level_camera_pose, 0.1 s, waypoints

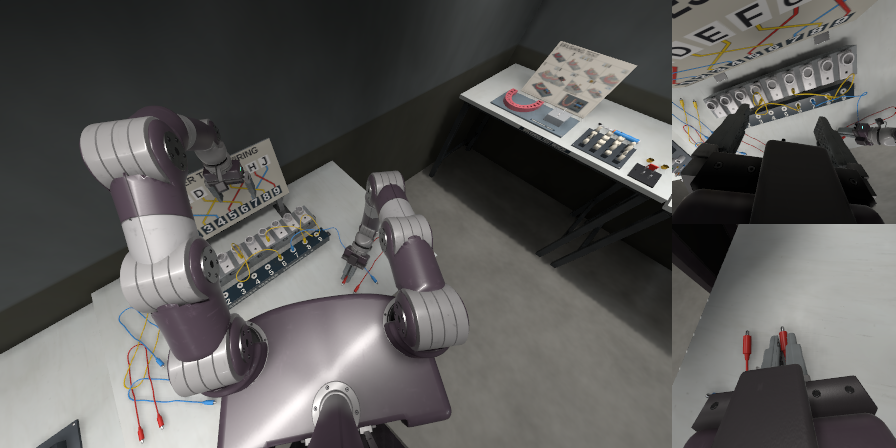R 42 889 299, -37 70 -61, -85 1 53, 11. L -317 573 464, 0 100 0, 99 0 15, 94. Base. Camera 907, 0 85 53, 100 0 0
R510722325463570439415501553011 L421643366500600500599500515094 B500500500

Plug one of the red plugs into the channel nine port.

R511722325463570439415501553000
